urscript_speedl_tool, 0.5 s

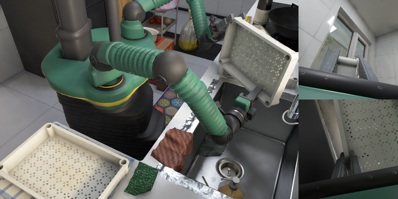R 412 627 783, 67 -10 74, -10 -99 -4, 11. L 343 421 993, 29 -74 -60, -93 -6 -37, 45. Base. Camera 901, 0 65 76, 100 0 0

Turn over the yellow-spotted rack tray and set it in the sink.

speedl(in_tool([0.000, 0.000, 0.000, 0.00, 0.00, 0.00]), a=5) # right
rq_move(254) # right
speedl(in_tool([0.002, 0.000, 0.002, 0.00, 0.00, -0.01]), a=5) # left
rq_move(174) # left
set_base([0.000, 0.000, 0.000])
